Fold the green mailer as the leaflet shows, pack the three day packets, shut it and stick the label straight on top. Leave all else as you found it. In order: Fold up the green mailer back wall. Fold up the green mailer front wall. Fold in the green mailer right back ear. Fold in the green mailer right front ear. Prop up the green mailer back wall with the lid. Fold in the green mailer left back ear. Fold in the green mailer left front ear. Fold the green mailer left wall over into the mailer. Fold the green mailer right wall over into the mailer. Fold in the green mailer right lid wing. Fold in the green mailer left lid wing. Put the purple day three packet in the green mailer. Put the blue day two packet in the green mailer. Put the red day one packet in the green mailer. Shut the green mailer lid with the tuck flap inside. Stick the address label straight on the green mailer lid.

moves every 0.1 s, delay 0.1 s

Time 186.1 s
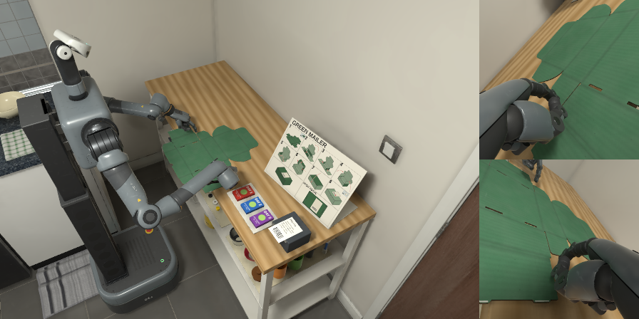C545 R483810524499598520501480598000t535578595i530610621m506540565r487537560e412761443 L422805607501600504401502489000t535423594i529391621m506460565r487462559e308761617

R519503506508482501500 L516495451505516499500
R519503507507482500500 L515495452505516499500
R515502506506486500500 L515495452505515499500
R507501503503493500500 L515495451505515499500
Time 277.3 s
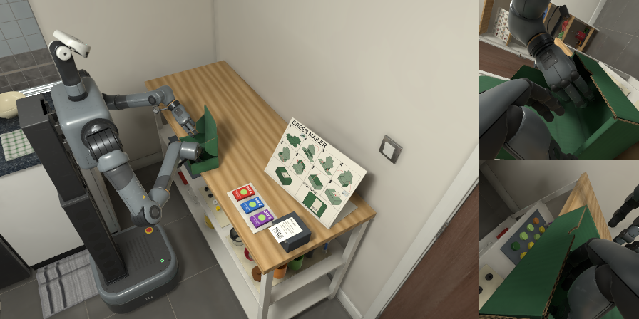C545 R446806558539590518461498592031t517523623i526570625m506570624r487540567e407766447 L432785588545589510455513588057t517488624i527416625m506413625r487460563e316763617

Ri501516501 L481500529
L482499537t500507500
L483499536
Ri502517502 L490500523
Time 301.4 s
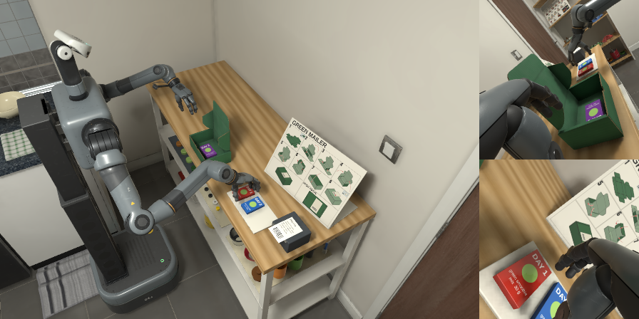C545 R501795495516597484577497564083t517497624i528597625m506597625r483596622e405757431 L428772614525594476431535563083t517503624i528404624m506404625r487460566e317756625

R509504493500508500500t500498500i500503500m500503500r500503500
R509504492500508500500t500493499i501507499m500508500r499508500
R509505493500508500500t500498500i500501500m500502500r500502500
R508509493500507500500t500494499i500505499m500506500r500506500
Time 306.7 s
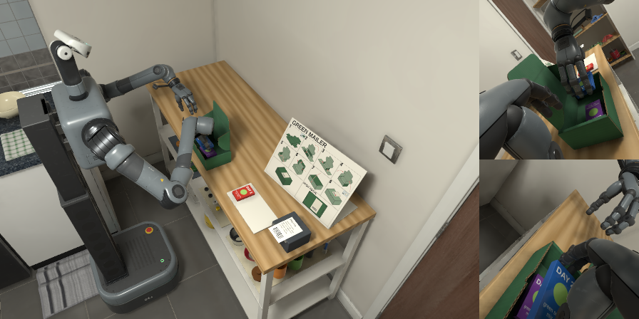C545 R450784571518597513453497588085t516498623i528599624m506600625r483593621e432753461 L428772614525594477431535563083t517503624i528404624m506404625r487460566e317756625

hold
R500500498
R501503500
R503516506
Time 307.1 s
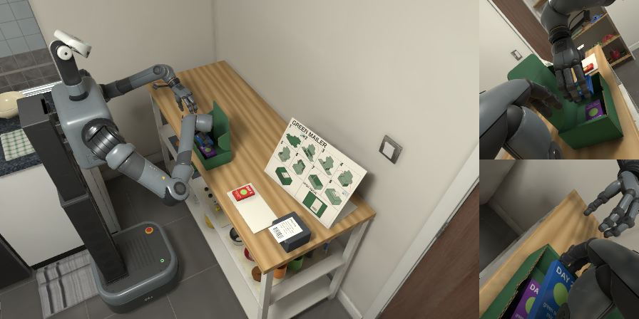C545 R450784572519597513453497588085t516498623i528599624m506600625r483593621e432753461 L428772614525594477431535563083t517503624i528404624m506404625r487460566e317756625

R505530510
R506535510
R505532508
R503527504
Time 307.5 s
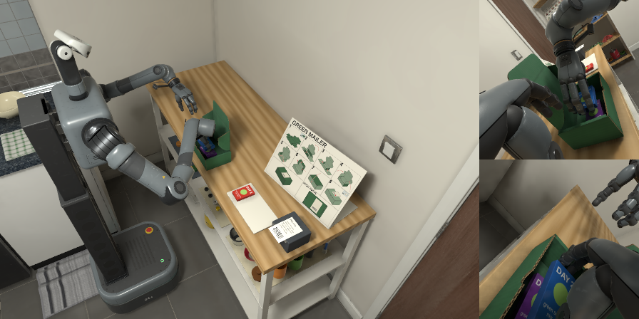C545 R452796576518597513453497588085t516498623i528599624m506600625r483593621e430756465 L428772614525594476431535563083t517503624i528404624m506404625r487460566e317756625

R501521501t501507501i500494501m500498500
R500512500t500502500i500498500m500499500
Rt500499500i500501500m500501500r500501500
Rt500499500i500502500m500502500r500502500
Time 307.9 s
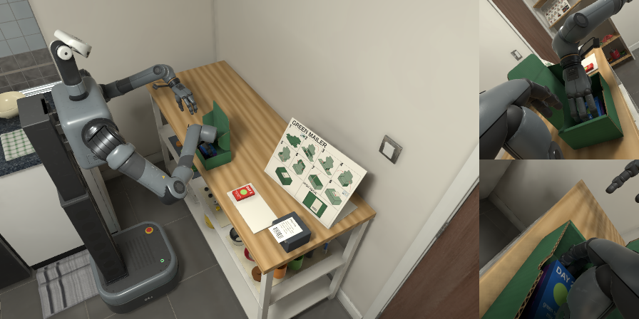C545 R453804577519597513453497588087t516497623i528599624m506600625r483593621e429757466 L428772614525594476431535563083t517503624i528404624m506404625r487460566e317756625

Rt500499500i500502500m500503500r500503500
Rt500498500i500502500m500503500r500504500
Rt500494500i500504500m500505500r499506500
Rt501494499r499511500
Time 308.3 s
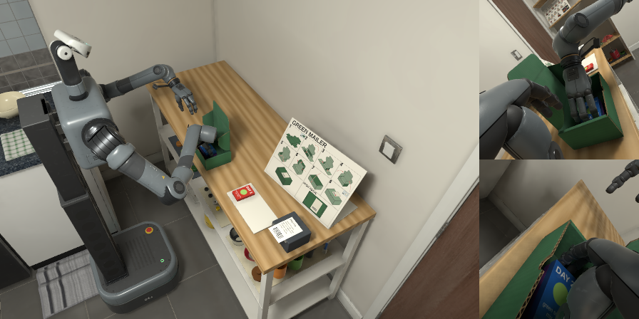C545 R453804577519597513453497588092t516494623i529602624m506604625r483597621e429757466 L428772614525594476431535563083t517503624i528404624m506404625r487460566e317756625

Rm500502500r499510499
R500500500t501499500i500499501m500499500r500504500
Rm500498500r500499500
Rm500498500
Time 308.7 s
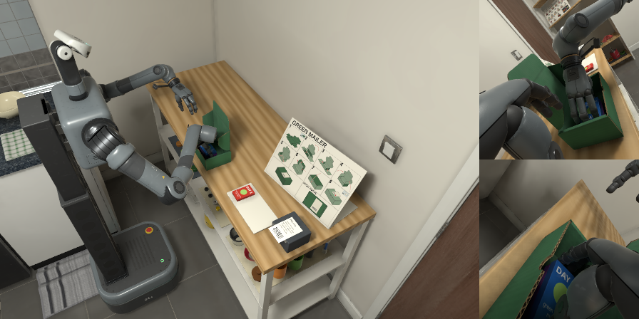C545 R453804577519597513453497588096t517489622i529605624m506606625r482606621e429757466 L428772614525594476431535563083t517503624i528404624m506404625r487460566e317756625

hold
hold
hold
R499485498i500502499e501499499
R497470497t500499500i500504499m500502500r500502500e503496496
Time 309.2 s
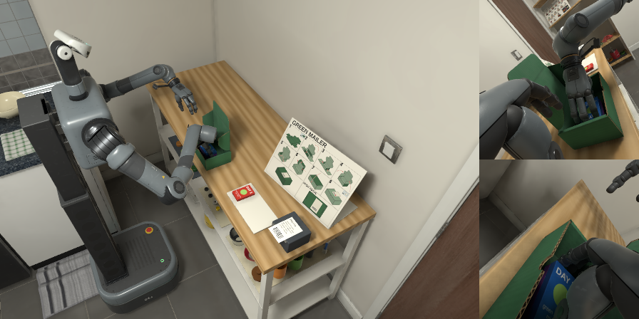C545 R453803576519597513453497588096t517489622i529603625m506605625r482605621e429757466 L428772614525594476431535563083t517503624i528404624m506404625r487460566e317756625

R495461493
R494461487t500499500r500502500
R497470475
R502482463
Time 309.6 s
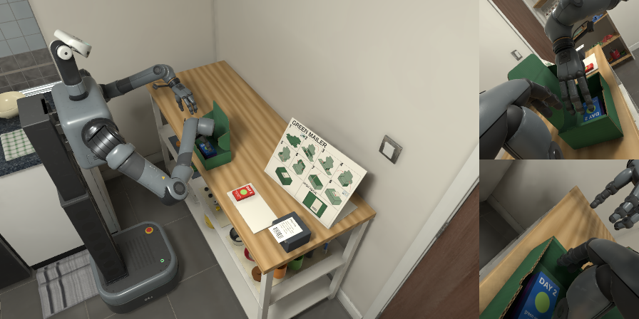C545 R451787572519597514453497588096t516488622i529605624m506607625r482607621e431754459 L428772614525594476431535563083t517503624i528404624m506404625r487460566e317756625

R507491454
R510497448
R514500447499503501500
R517501449499507501500e481488460
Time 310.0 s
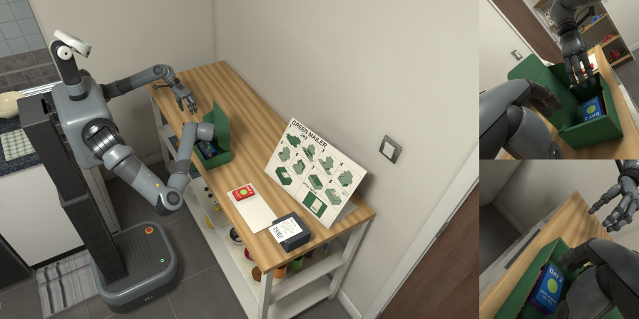C545 R454784552519597513454497589096t516488622i529605624m506607625r482607621e426748441 L428772614525594476431535563083t517503624i528404624m506404625r487460566e317756625

R521501452500510500500e480489465
R524501456500512500500
R523501465499514500500
R520501474499516500500
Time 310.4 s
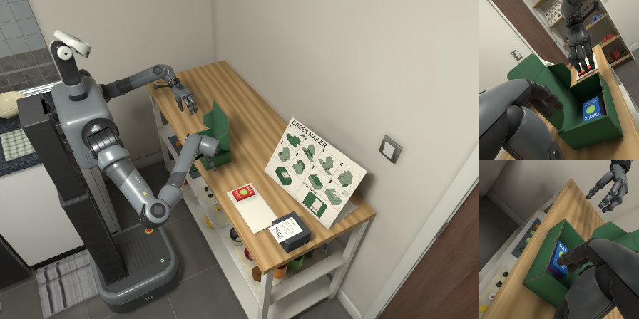C545 R463784532521597511468496595096t516488622i529605624m506607625r482607621e418744428 L428772614525594476431535563083t517503624i528404624m506404625r487460566e317756625

R518501482499518500500
R516501487500519500500
R515501490500520499500
R515501490499520499500
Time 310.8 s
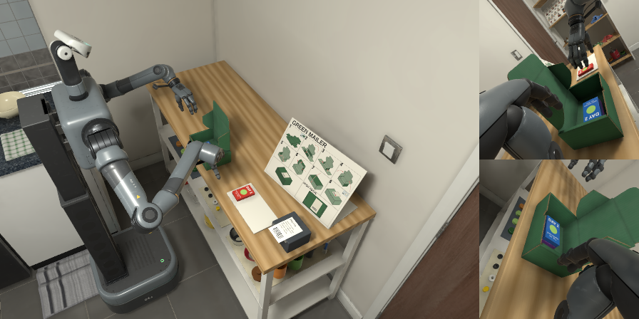C545 R471785524522597504495497600096t516488622i529605624m506607625r482607621e413744424 L428772614525594476431535563083t517503624i528404624m506404625r487460566e317756625

R516501491500519500500
R516501491500519500500
R516501490500519499500
R515501490500519499500
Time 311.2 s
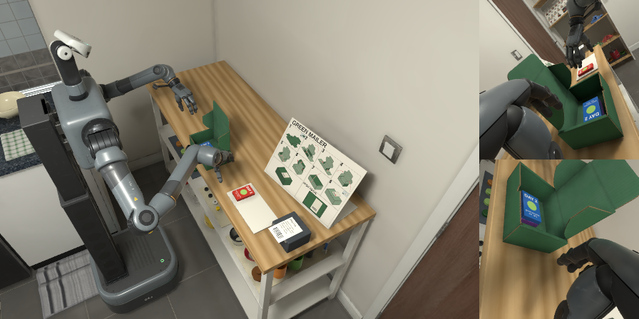C545 R478785519522597498524497597096t516488622i529605624m506607625r482607621e410747425 L428772614525594476431535563083t517503624i528404624m506404625r487460566e317756625

R515501490499519500500
R515501490499519500500
R516501491500519499500
R516501490500519499500
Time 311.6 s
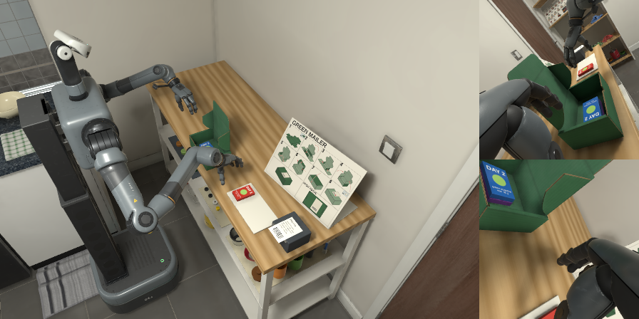C545 R484785515520598491551497586096t516488622i529605624m506607625r482607621e409752428 L428772614525594476431535563083t517503624i528404624m506404625r487460566e317756625

R516500490500519500500
R516501490499519500500
R516501491499519499500
R516501490500519499500
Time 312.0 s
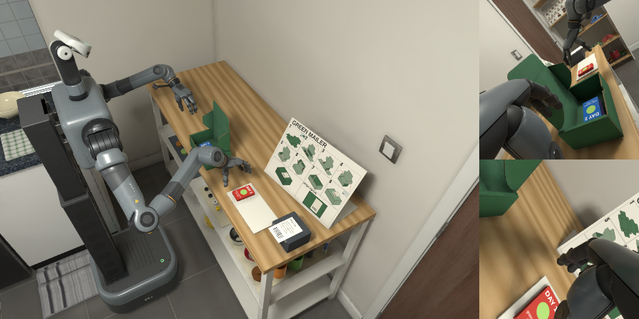C545 R491786510517598485573498568096t516488622i529605624m506607625r482607621e409756433 L428772614525594476431535563083t517503624i528404624m506404625r487460566e317756625

R516500490500519499500
R515500490500518500500
R509501494499511500500
R504500498
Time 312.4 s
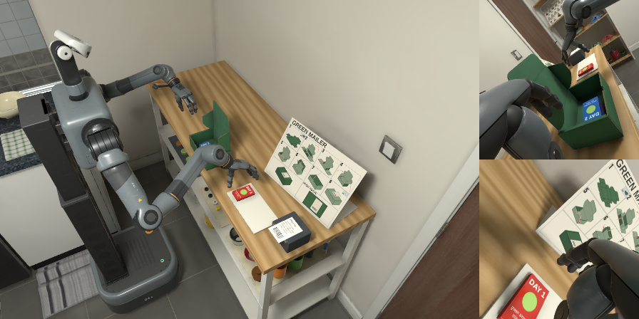C545 R497786506512598482589497546096t516488622i529605624m506607625r482607621e411759438 L428772614525594476431535563083t517503624i528404624m506404625r487460566e317756625

hold
hold
hold
hold
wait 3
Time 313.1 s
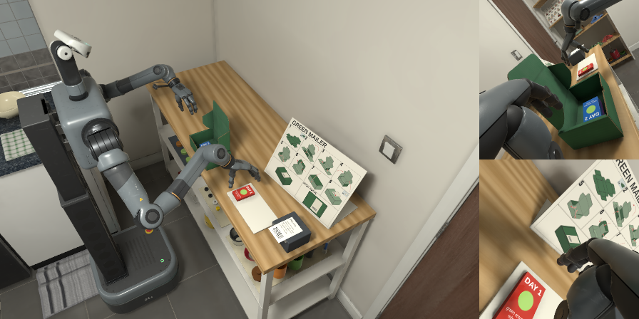C545 R498786506513597481589497545096t516488622i529605624m506607625r482607621e411759438 L428772614525594476431535563083t517503624i528404624m506404625r487460566e317756625

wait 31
R499517501
R498533502
R498537502
R499532501
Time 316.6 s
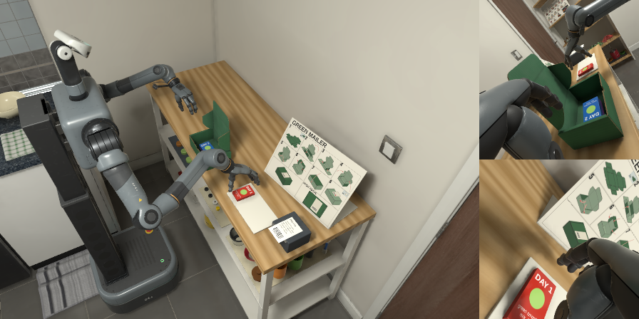C545 R497797506512597481589498545096t516488622i529605624m506607625r482607621e408761439 L428772614525594476431535563083t517503624i528404624m506404625r487460566e317756625

R499527500
R499522500
R499513500
hold
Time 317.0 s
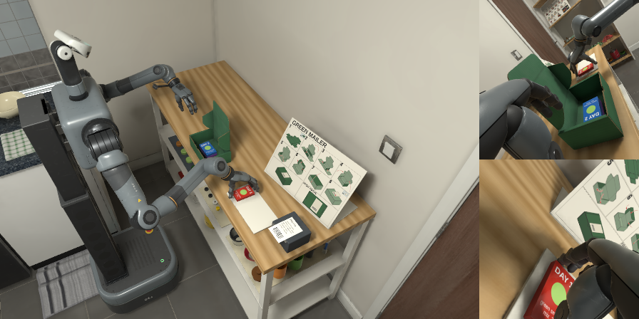C545 R497806506512597481589498545096t516488622i529605624m506607625r482607621e406763440 L428772614525594476431535563083t517503624i528404624m506404625r487460566e317756625

hold
Rt500508502i500497501m500497500r500497500
Rt500514502i499491501m500492500r501492500
Rt500516501i499488501m500488500r501488500
Rt500506500m500488500r501489500
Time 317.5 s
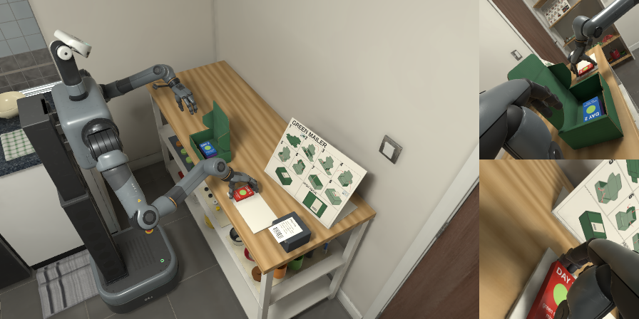C545 R497806506513597481589497545089t516496624i529601625m506601625r483601621e406763440 L428772614525594476431535563083t517503624i528404624m506404625r487460566e317756625

Rt501501500i500499500m500500501r500496500
Rt501505501i500498501
Rt500509502i500497502m500499500
hold
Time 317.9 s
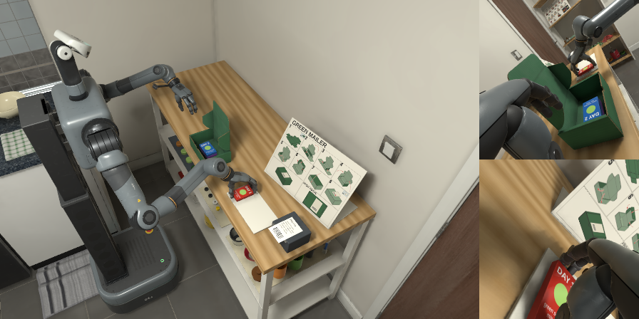C545 R497806506513597481589497545087t517496623i528600624m506601625r483595621e406763440 L428772614525594476431535563083t517503624i528404624m506404625r487460566e317756625

Rt500510501i500494501m500496499r500499500
hold
Rm500497500
R500499500
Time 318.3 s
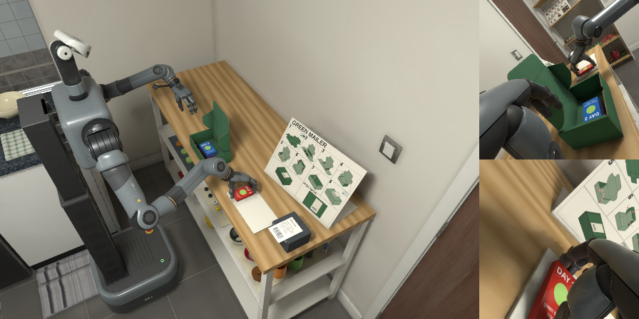C545 R497806506513597481589497545086t516497623i528600624m506600624r483594621e406763440 L428772614525594476431535563083t517503624i528404624m506404625r487460566e317756625

R500487500
R500475500500499500500
R496473503500495500500
R491480505500490500500
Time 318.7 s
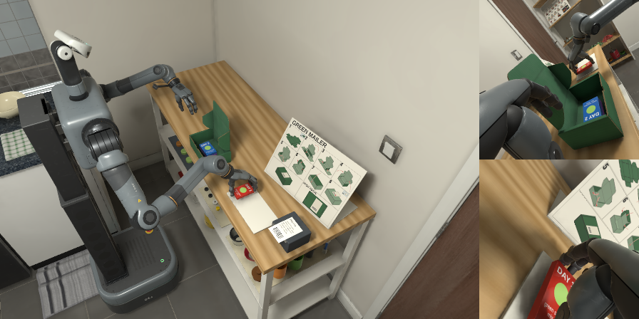C545 R497801506513597481589497546086t516498623i528599624m506600624r483594621e407762439 L428772614525594476431535563083t517503624i528404624m506404625r487460566e317756625

R487487508500485500500
R485492509500481500500
R484494510500480501500
R484494510500480501500
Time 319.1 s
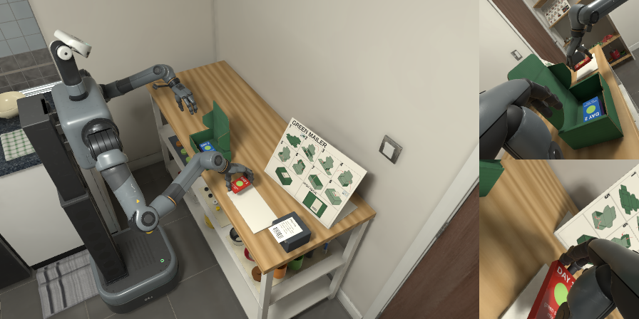C545 R491794510517597485575497566086t516498623i528599624m506600624r483594621e407757433 L428772614525594476431535563083t517503624i528404624m506404625r487460566e317756625

R484494510501481500500
R484494509501481500500
R484494509500480501500
R484494510500480501500
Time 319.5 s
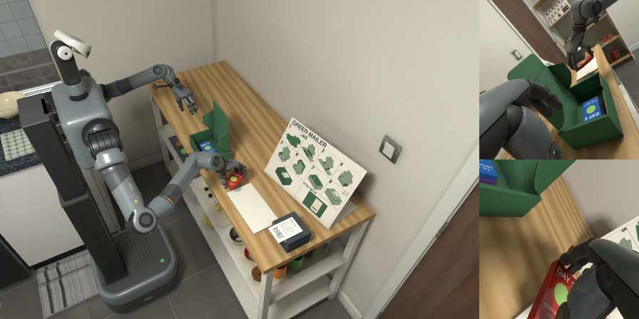C545 R484792515521597491552497585086t516498623i528599624m506600624r483594621e408751427 L428772614525594476431535563083t517503624i528404624m506404625r487460566e317756625

R484494510500481501500
R484494509500481501500
R484494510501480500500
R484495510500481500500
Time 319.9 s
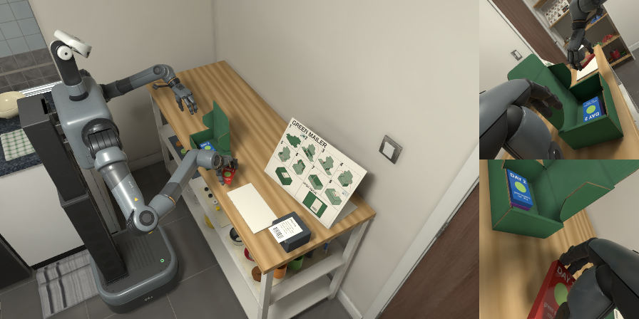C545 R478789519522597496529498596086t516498623i528599624m506600624r483594621e411746424 L428772614525594476431535563083t517503624i528404624m506404625r487460566e317756625

R485494510500481501500
R485493509500480501500
R485494509500480501500
R484494510500481500500
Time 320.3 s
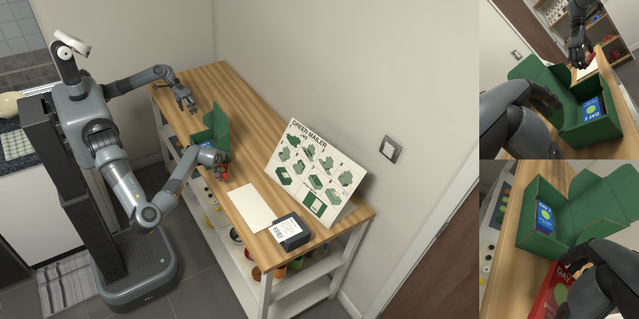C545 R472787523523597503499498600086t516498623i528599624m506600624r483594621e415740423 L428772614525594476431535563083t517503624i528404624m506404625r487460566e317756625

R484495514500481500500
R482495519500482501500
R480497529500484501500
R478498538500487501500
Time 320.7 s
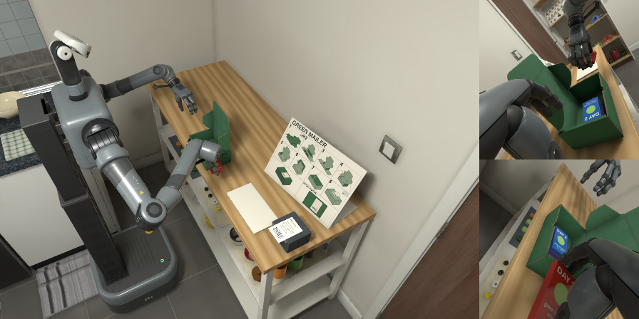C545 R463784531521597509469498595086t516498623i528599624m506600624r483594621e422739428 L428772614525594477431535563083t517503624i528404624m506404625r487460566e317756625

R477499545500489500500
R478499549501490500500
R483500550501494500500
R488500549
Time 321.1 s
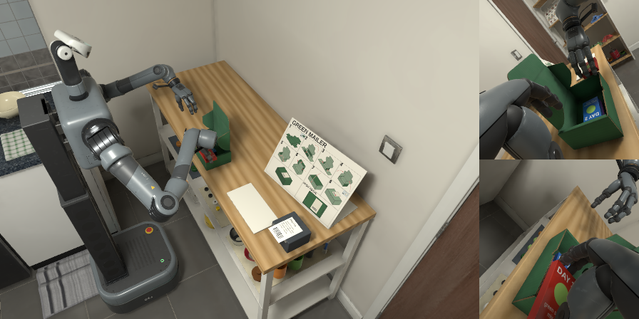C545 R454784551519597513453497588086t516498623i528599624m506600624r483594621e430746444 L428772614525594477431535563083t517503624i528404624m506404625r487460566e317756625

R491500550
R492499546
R495499529
hold
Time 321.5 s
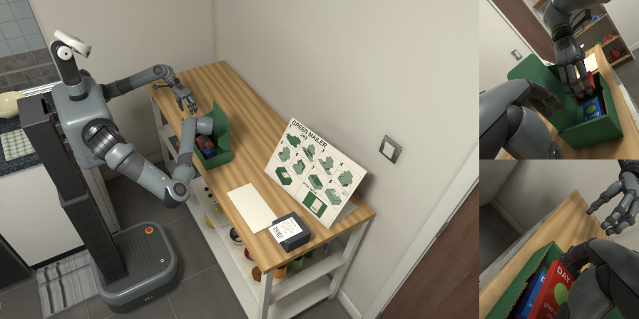C545 R450784570518597512453498588086t516498623i528599624m506600624r483594621e434750458 L428772614525594477431535563083t517503624i528404624m506404625r487460566e317756625

hold
hold
hold
R503514506
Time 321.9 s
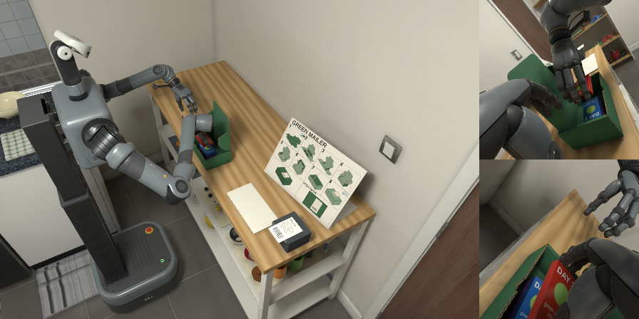C545 R450784572519597513453497588086t516498623i528599624m506600624r483594621e434750460 L428772614525594477431535563083t517503624i528404624m506404625r487460566e317756625

R506527512
R506529511
R505525507
R503521503
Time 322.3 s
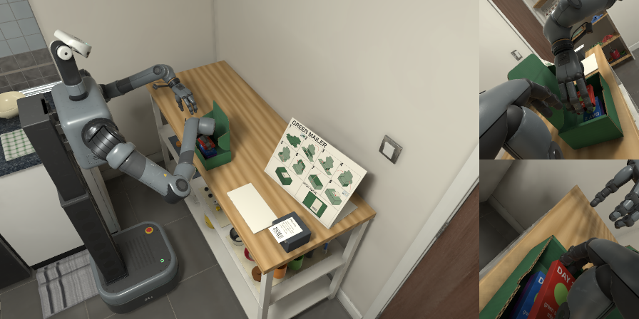C545 R452794576518597513453497588086t516498623i528599624m506600624r483594621e433753465 L428773614525594476431535563083t517503624i528404624m506404625r487460566e317756625

R501518500t501506501i500496501
R500510499t500502500i500499500m500499500
R500503500t500499500i500501500m500501500r500501500
Rt500499500i500501500m500502500r500502500
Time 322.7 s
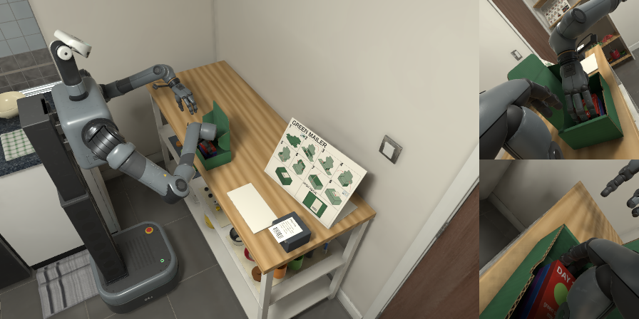C545 R453800577519597513453497588087t516497623i528600624m506600624r483594621e432754465 L428772614525594476431535563083t517503624i528404624m506404625r487460566e317756625

Rt500499500i500502500m500502500r500503500
Rt500498500m500503500r500504500
Rt500494499i500504499m500505500r500505500
Rm500503500r499509500
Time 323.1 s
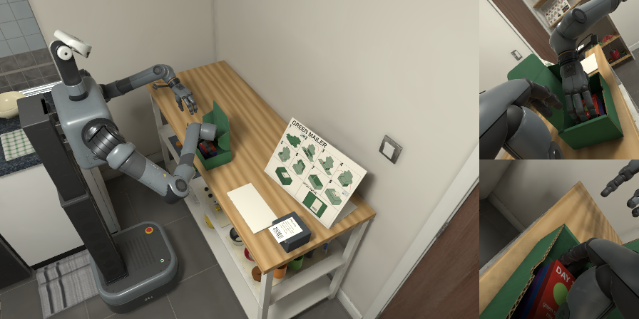C545 R453800577519597513453497588092t516494623i529602624m506603624r483598621e432754465 L428772614525594476431535563083t517503624i528404624m506404625r487460566e317756625

Rt501496500i500501500m500500501r499509500
Rm500499500r500504500
hold
Rr500498500
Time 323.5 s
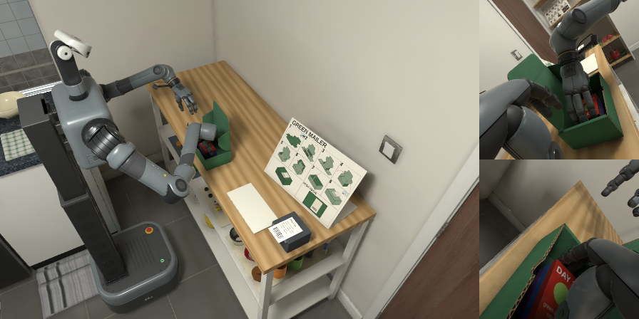C545 R453800577519597513453497588096t517489622i529604624m506605624r482605621e432754465 L428772614525594476431535563083t517503624i528404624m506404625r487460566e317756625

hold
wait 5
R498485498m500499500
R497470496t500503501i500497501m500497500r500497500
R494462491
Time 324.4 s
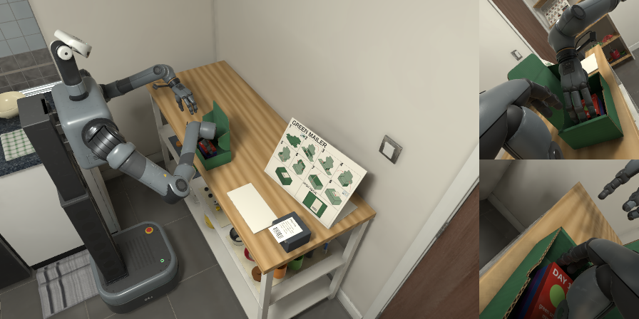C545 R452796576519597513453497588096t517489623i529604624m506604624r482604621e432754465 L428772614525594476431535563083t517503624i528404624m506404625r487460566e317756625

R492463488500502500500t500505501i500495500m500497500
R492466489500509500500t500505501i500498500m500499500r500497500
R494470493500516500500t500511502i500495501m500497500r500495500
R494473495500519500500t500503500i500497500m500495500e495505497
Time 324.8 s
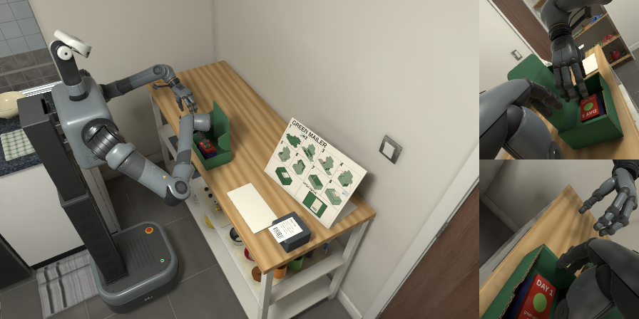C545 R449779571520597511465497594086t517497624i528599625m506601624r483599621e434750459 L428772614525594476431535563083t517503624i528404624m506404625r487460566e317756625

R495474496499519500500t500506501i500495501m500497501r500495500e495506501
R495474497500519500500t500497498i500501499m500498500r500498500e497504504
R495474497500520500500t500500499i500497499m500495500r500495500
R496474496500520500500t500500499
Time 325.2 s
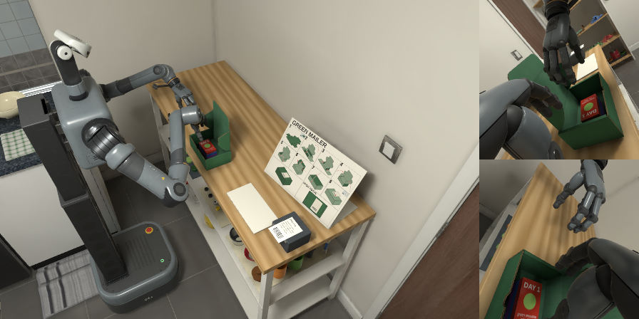C545 R447769570522597505489497599080t517500624i528596625m506597625r483595621e432752459 L428772614525594476431535563083t517503624i528404624m506404625r487460566e317756625

R497474498500519500500t500504500i500495500m500495500r500495500 L500501499t500498500i500503500m500503500
R500475501501519500500t500505500i500495500m500495500r500496500 L500504495502503501500t500497501i500503501m500502500
R504475504502519501500t500505500i499494500m500495500r500495500 L501507491504506503500t500489501i500506501m500505500r500500498
R509475508505518502500t500504500m500495500 L502509489504507504500t500496500i500504500r500500501
